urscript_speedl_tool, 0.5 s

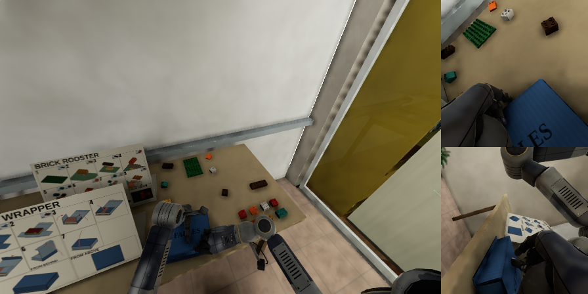R -57 630 221, -61 72 33, -75 -40 -52, 44, tips 16 8 125, 15 90 125, 6 44 75, -10 40 66, -21 39 60. L -132 649 292, 9 97 -21, 9 -22 -97, 77, tips 15 18 121, 15 -105 124, 6 -44 75, -10 -40 66, -21 -39 60. Base. Camera 1444, 0 61 79, 100 0 0

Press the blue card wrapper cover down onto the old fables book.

speedl(in_tool([-0.011, 0.002, -0.017, -0.42, 0.03, 0.20]), a=5) # right
rq_move(177) # right
set_thumb([0.001, -0.009, 0.002]) # right
set_index([0.000, 0.000, 0.000]) # right
set_middle([0.000, 0.000, 0.000]) # right
set_ring([0.000, 0.000, 0.000]) # right
set_little([0.000, 0.000, 0.000]) # right
speedl(in_tool([0.000, -0.001, -0.002, 0.00, 0.00, 0.00]), a=5) # left
rq_move(91) # left
set_thumb([0.000, 0.000, 0.000]) # left
set_index([0.000, 0.000, 0.000]) # left
set_middle([0.000, 0.000, 0.000]) # left
set_ring([0.000, 0.000, 0.000]) # left
set_little([0.000, 0.000, 0.000]) # left
set_base([0.000, 0.000, 0.000])
